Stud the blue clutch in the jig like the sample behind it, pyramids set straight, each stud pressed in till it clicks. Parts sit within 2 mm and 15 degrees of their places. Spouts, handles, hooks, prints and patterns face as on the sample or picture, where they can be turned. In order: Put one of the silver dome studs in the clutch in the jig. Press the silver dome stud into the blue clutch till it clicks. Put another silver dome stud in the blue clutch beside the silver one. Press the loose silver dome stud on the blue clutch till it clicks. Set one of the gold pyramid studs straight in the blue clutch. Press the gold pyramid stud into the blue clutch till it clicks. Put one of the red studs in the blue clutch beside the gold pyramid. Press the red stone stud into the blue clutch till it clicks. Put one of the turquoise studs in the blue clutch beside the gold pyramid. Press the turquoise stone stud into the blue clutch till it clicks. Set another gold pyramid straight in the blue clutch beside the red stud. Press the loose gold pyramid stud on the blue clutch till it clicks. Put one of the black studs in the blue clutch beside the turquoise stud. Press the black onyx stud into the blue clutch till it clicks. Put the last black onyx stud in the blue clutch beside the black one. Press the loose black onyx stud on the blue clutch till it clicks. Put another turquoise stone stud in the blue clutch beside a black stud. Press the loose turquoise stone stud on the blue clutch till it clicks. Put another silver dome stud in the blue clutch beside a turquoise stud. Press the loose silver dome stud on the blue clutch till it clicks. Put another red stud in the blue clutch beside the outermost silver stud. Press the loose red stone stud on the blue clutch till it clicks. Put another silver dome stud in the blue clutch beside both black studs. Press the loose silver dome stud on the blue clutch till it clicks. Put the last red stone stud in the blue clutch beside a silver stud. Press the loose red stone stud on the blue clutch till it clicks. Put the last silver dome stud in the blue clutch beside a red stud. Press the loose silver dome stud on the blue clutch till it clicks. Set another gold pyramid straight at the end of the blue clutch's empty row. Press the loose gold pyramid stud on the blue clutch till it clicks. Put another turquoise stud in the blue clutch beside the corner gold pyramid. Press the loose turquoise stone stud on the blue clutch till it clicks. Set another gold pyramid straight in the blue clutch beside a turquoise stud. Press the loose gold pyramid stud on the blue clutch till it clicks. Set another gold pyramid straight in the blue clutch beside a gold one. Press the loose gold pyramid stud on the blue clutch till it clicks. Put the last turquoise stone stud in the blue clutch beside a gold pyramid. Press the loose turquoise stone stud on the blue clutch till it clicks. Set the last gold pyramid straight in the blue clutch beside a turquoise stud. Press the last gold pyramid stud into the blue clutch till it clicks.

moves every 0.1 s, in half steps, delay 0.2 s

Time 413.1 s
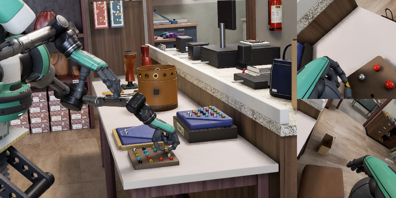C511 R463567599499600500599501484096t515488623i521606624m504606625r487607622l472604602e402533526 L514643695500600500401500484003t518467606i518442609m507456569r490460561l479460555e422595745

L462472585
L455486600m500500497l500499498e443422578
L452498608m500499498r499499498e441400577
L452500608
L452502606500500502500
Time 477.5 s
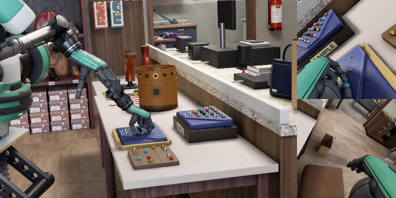C511 R463567599499600500599501484096t515488623i521606624m504606625r487607622l472604602e402533526 L491641752500600500401500484004t518468606i518441608m507455563r490457556l478458551e407535768

L500484500t500503500m500501505r500503503
L506482501t500501500m500500506r500502506l500501504
L513486504m500500506l501501504
L517494505m500500506r500500503l501501506e515496494
L517502505r500500502
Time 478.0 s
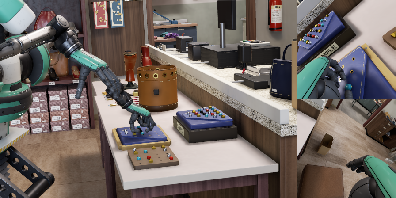C511 R462567599499600500599501484096t515488623i521606624m504606625r487607622l472604602e402533526 L492638752500600500401500484013t518473607i517434608m507456567r490460559l478460552e407533767

L510514502r500500502l500500504
L502522500m500501501r500500502l500500502
L498534500r500500502
L498546502r500500502
L498546502t501501503
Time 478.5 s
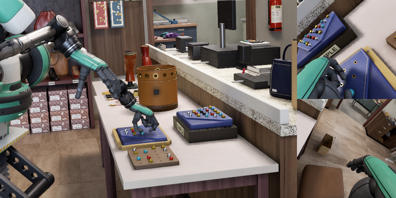C511 R462567598499600500599501484096t515488623i521606624m504606625r487607622l472604602e402533526 L495639752500600500401500484011t517471605i517434608m507456573r490460564l478461559e410535767

L501540504t501503505r500500501
Lt502504508
Lt502505510
Lt502506511
L505524505t503507512
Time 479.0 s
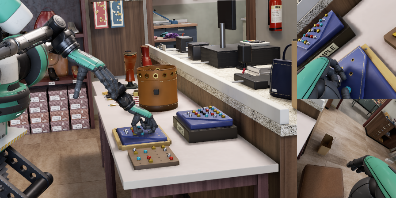C511 R461567598500600500599500484096t515488623i521606624m504606625r487607622l472604602e402533526 L494641752501600500401501484008t516469599i517434608m507457574r490460566l478461559e409538768

L507504505t503508512
L507490505t503508511
L504486501t503507509
L502484486
L508484463t502504502
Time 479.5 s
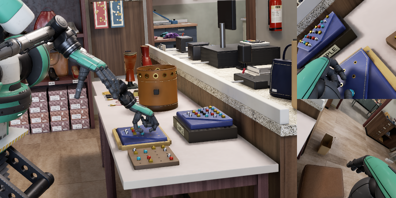C511 R462567598500600500599500484096t515488623i521606624m504606625r487607622l472604602e402533526 L495639752500600500401500484012t517472606i517434608m507457574r490460566l478461559e410534767

L517488444t501501499e508524503
L525494431t498496495e511546506
L528498428t498495495e511560508
L525498431e527530496
L523500435e557488475
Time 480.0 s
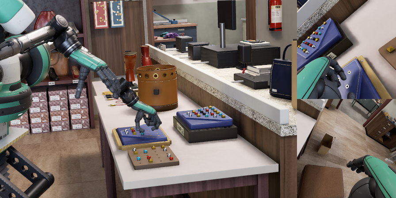C511 R462567599500600500599501484096t515488623i521606624m504606625r487607622l472604602e402533526 L498635745500600500401500484017t520477611i517434608m507457574r490460566l478461559e411537767

L528498428t500499499
L532500414
L533500408
L533504408500500500500
L530508418
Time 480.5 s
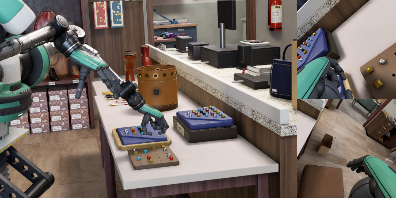C511 R462567599499600500599501484096t515488623i521606624m504606625r487607622l472604602e402533526 L505635724500600500401500484012t518472607i517434608m507457574r490460566l478461559e425537760

L523518435
L515524456
L507524479
L503518494
hold
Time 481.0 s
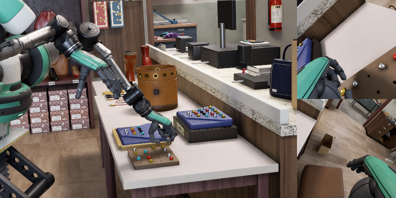C511 R463567598499600500599501484096t515488623i521606624m504606625r487607622l472604602e402533526 L512639705500600500401500484012t518472606i517434608m507457574r490460566l478461559e441535747

hold
hold
hold
L502502498
L507506497
L507514497
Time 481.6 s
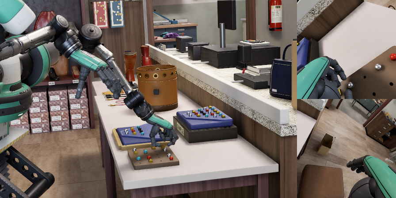C511 R463567599499600500599501484096t515488623i521606624m504606625r487607622l472604602e402533526 L512641704500600500401500484012t518472606i517434608m507457574r490460566l478461559e442537746

L502518498
L500518500
L500512500
L500506500
hold
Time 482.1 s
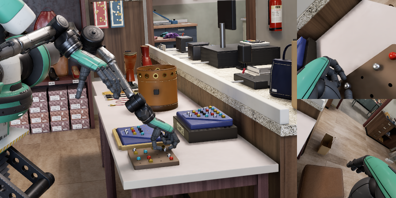C511 R463567599499600500599501484096t515488623i521606624m504606625r487607622l472604602e402533526 L513645704500600500401500484012t518472606i517434608m507457574r490460566l478461559e444539744

hold
Lt500496500i501505500
hold
Lt500496500i501505500
Li500505500
Lt500498500i500505500
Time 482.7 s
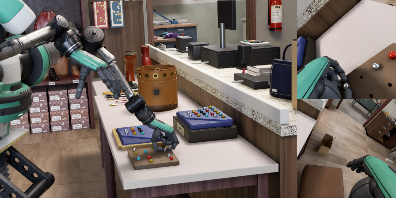C511 R463567599499600500599501484096t515488623i521606624m504606625r487607622l472604602e402533526 L514645704500600500401500484006t518469606i518438608m507457574r490460566l478461559e444539744

Lt500498500i500505500
Lt500501499i500501499
Lt500498498i500503498m500500499r500500498l501500499
Lt501495497i501504497m500500497r500500497l501500497
hold
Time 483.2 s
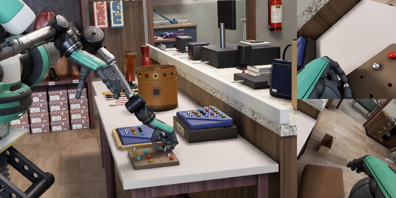C511 R463567599499600500599501484096t515488623i521606624m504606625r487607622l472604602e402533526 L514645704500600500401500484004t517468606i518442608m507457574r490460566l478461559e444539744

L500496500t500494498i501506497m500500497r500500497l501500497
L500490500i501507497m500500497r500500497
L499474504m500500497l500500498
L497458508m500500497r500500497l500500498
L492450527
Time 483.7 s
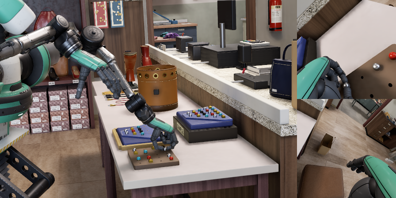C511 R463567599499600500599501484096t515488623i521606624m504606625r487607622l472604602e402533526 L514644704500600500401500484002t517466606i518442608m507457569r490460561l479461555e444539744

L484456558m500500497r500499497l500499498
L480468586e436486554
L475486601e428502559
L474496609m500499498r499499499l500499499e422514558
L472502611
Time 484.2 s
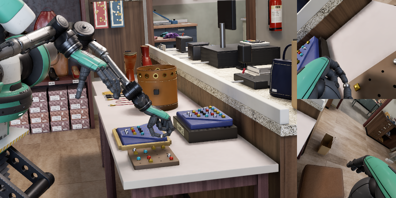C511 R463567599499600500599501484096t515488623i521606624m504606625r487607622l472604602e402533526 L510634717500600500401500484002t517466606i518442608m507457565r490459558l479460553e434534753

L474498609
L475500603m500499499r500499499l500499499e432516533
L473502603500500500500e462482512
L472498607e483446495
L470500613e498438486
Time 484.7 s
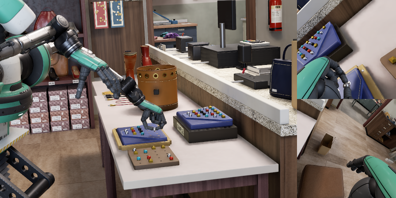C511 R463567599499600500599501484096t515488623i521606624m504606625r487607622l472604602e402533526 L504634745500600500401500484003t517466606i518442608m507455563r490458556l478458551e414539766

L471500615
L471500615500498502500
L472500609
L479502594502498500500e557474459
L483510570
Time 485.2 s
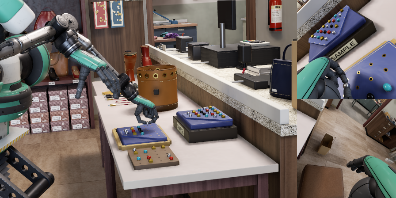C511 R462567599499600500599501484096t515488623i521606624m504606625r487607622l472604602e402533526 L496634773500600499401500484003t517466606i518442608m507455563r490458556l478458551e416525762

L486518550
L492518527
L496516510
hold
hold
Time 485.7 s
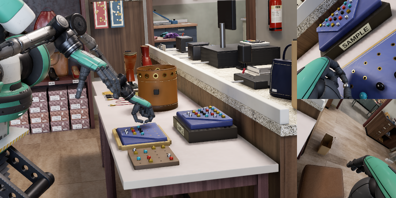C511 R462567599499600500599501484096t515488623i521606624m504606625r487607622l472604602e402533526 L493638787500600500401500483003t517466606i518442608m507455563r490458556l478458551e424524757

hold
hold
L502504500
L504508499
L502512498
L500514498
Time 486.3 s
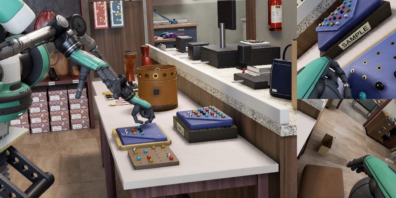C511 R462567599499600500599501484096t515488623i521606624m504606625r487607622l472604602e402533526 L493638787500600500401500483003t517466606i518442608m507455563r490458556l478458551e424525757

hold
L500504500
hold
hold
L500500500t501496498i501505497r500499500
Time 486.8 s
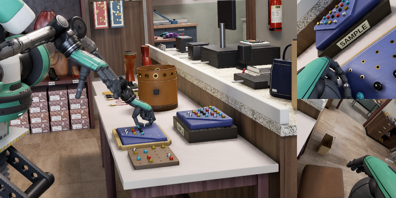C511 R462567599499600500599501484096t515488623i521606624m504606625r487607622l472604602e402533526 L494641786500600500401500483003t517466606i518442608m507455563r490458556l478458551e424528758

Lt500499499i500502499
L500498500t500501500i500499500r500501500
Lt500502500r500501500
Lt500503500i500498500
Lt500503500i500497500
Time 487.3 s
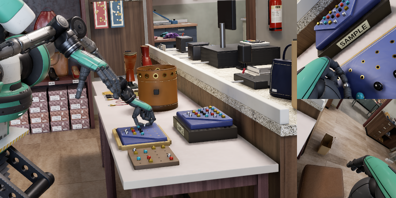C511 R462567599499600500599501484096t515488623i521606624m504606625r487607622l472604602e402533526 L494641786500600500401500483003t518467606i518442608m507455563r490458556l478458551e424528758

L500492500t499505501i499493500m500501502r500500501l500501501
L500484502t500503500m500501506r500502503l500500503
L506482503t500501500m500502507r500501506l500501504
L513486504m499501507r500501504l501502506
L518496503m499500505r500500503
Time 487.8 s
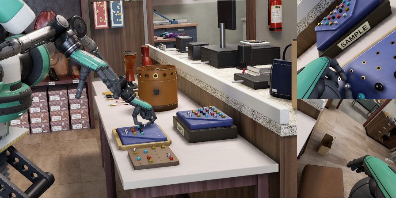C511 R463567599499600500599501484096t515488623i521606624m504606625r487607622l472604602e402533526 L494640786500600500401500483011t517472607i518436608m507456564r490459557l478458552e424526758

L518504503m500499504r500500502l500500502
L510514502r500500502l500500502
L504520501r500500502
L498536500i500500499r500500502
L498548500r500500502l501501501
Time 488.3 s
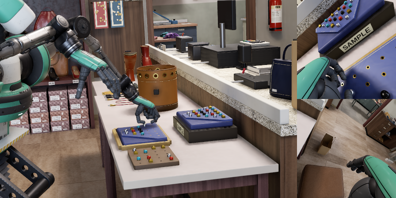C511 R463567599499600500599501484096t515488623i521606624m504606625r487607622l472604602e402533526 L497639787500600500401500483012t518472606i517434608m506456573r490460563l478460558e428527755

L500548502
L503542505t501503507
Lt501504509
Lt501505510
Lt501506511
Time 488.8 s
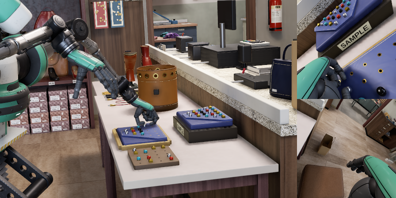C511 R461567598500600501599500484096t515488623i521606624m504606625r487607622l472604602e402533526 L496641787500600501401501483009t516469599i517434607m507456574r490460566l479461560e428530757

L508526503t501507512
L510506504t501508512
L510492504t501508511
L504486501t502507508
L503484484
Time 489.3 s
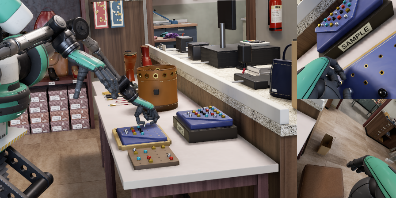C511 R462567598500600500599500484096t515488623i521606624m504606625r487607622l472604602e402533526 L497639787500600501401500484011t517471605i517434607m507456574r490460566l479461560e428528755

L504486460t502503502
L511488433t501499499
L514494411t499495495
L519500396500502500500t499495495
L520502388
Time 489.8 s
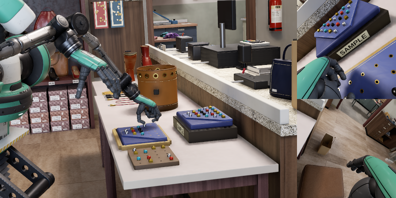C511 R462567599499600500599501484096t515488623i521606624m504606625r487607622l472604602e402533526 L499636780500600500401500483017t519477612i517434607m507456574r490460566l479461560e426523755

L523500386
L522498388t500499499
L520498390e507544507
L520500392e532522491
L520500392e555500474
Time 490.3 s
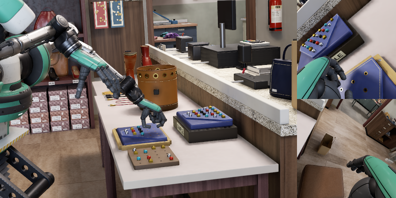C511 R462567599499600500599501484096t515488623i521606624m504606625r487607622l472604602e402533526 L504635753500600500401500484012t518472607i517434607m507456574r490460566l479461560e415535765

L522500390e567488462
L520500388e570484455
L520500390e571486447
L520498388e570486441
L520502390e569490434
